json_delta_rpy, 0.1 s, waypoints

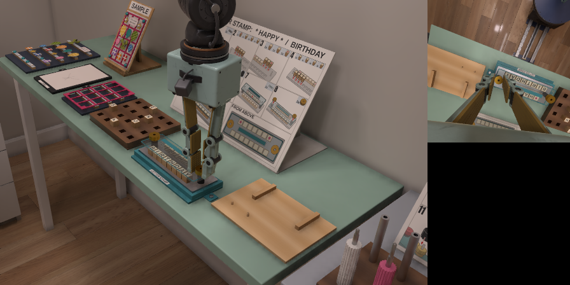R 796 -320 71, 0 0 -100, -22 98 0, 25. Camera 269 -940 615, 57 64 -52, 76 -65 4

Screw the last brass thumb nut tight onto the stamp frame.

{"arm": {"position": {"x": 0.6, "y": 0.3, "z": 0.6}, "rotation": {"roll": 0.0, "pitch": 0.0, "yaw": -3.5}, "grip": 0.08}}
